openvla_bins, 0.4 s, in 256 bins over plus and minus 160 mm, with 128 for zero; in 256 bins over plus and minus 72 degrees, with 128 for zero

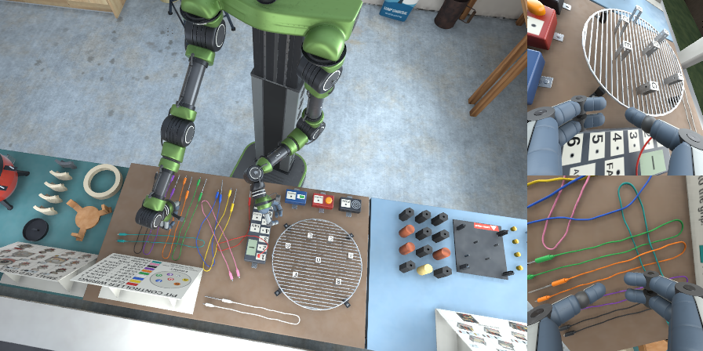R -399 191 1488, 1 41 91, -41 83 -37, 22, tips 0 -20 130, 12 19 131, -12 19 131. L 66 196 1478, 57 68 47, -24 68 -70, 23, tips 0 21 130, 12 -19 131, -12 -20 131. Base. Camera 2389, 0 -41 -91

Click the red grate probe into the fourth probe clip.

129 128 128 128 128 128 44 128 128 128 128 128 128 128 128 128 112 118 137 131 118 134 47 128 128 128 128 128 128 128 128 128 128 128 128
